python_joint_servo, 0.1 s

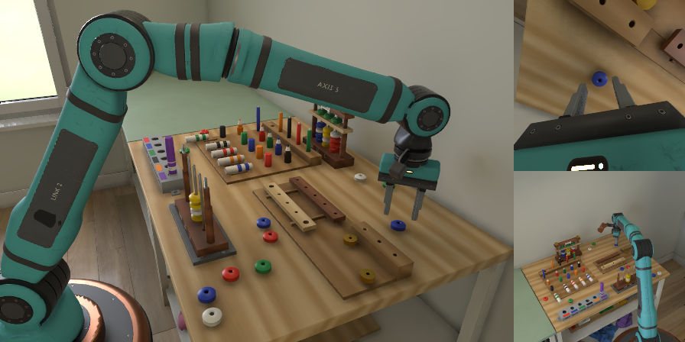R joints 31 25 82 0 72 -64, 775 -433 808, 0 0 -100, -54 84 0, 46. Base. Camera 135 -838 1258, 49 74 -45, 83 -56 -1
arm.servo_j([0.544, 0.441, 1.434, -0.003, 1.264, -1.110])
arm.gripper.move(0.046)
base.move(0.000, 0.000, 0.000)

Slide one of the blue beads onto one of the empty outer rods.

arm.servo_j([0.543, 0.443, 1.436, -0.003, 1.260, -1.108])
